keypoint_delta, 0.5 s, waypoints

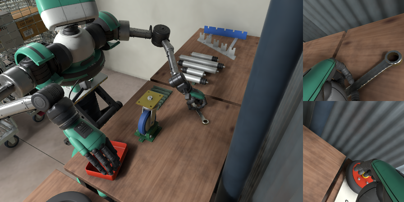R -177 519 379, 0 100 1, 86 1 -51, 96, tips 15 -13 123, 21 106 124, 4 106 125, -13 107 122, -28 101 104. L 191 773 835, 0 100 0, -98 0 -21, 6, tips 18 -31 107, 18 -61 109, 6 -44 63, -10 -42 57, -22 -41 52. Base. Camera 772, -4 64 76, 100 6 0

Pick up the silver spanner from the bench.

R500500500532500481470500518t499524501i500476501m500481500r500480500l501479505 L500488500507501501494501499t501481489i504520488m500500500r500500500l500500500 B500500500
